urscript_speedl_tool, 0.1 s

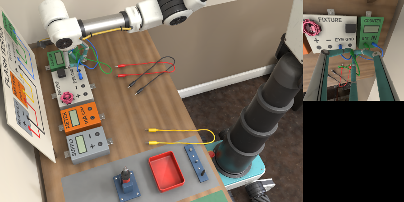R -246 879 756, 4 97 25, 17 -25 95, 6, tips 0 -16 199, 3 4 197, -6 4 199. Base. Camera 981, 4 84 55, 100 -5 0

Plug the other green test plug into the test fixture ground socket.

speedl(in_tool([0.000, 0.000, 0.000, 0.00, 0.00, 0.00]), a=5)
rq_move(255)
set_thumb([0.000, 0.000, 0.000])
set_index([0.000, 0.000, 0.000])
set_middle([0.000, 0.000, 0.000])
set_base([0.000, 0.000, 0.00])
